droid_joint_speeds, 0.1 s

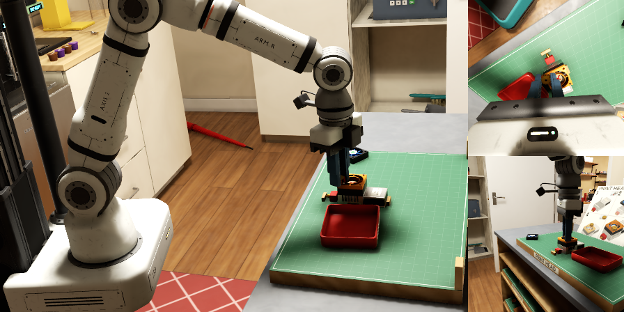R joints 2 21 99 0 60 -144, 576 -17 92, 0 0 -100, 61 79 0, 18. Torso joints 394. Camera 549 -1164 685, -14 90 -42, 99 9 -12

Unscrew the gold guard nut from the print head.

[0.00, 0.00, 0.00, 0.00, 0.00, -1.08, 0.75, 0.000]
